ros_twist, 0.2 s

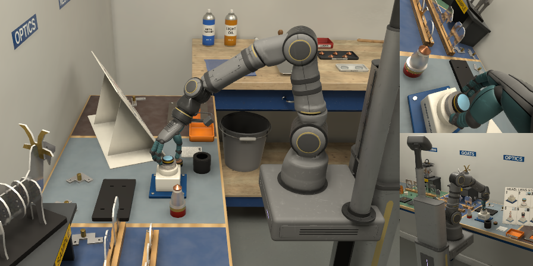R 463 -2 954, 0 2 -100, 86 51 1, 45, tips 13 11 104, 18 69 106, 4 68 105. Base. Camera 398 1151 1648, -2 -88 -47, -100 2 1

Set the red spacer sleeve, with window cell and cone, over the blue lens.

twist: {linear: {x: -0.001, y: -0.002, z: 0.009}, angular: {x: 0.00, y: 0.00, z: 0.00}}
gripper: {position: 0.046}
thumb: {thumb_x: 0.000, thumb_y: 0.000, thumb_z: 0.000}
index: {index_x: 0.000, index_y: 0.000, index_z: 0.000}
middle: {middle_x: 0.000, middle_y: 0.000, middle_z: 0.000}
cmd_vel: {linear: {x: 0.000, y: 0.000}, angular: {z: 0.00}}
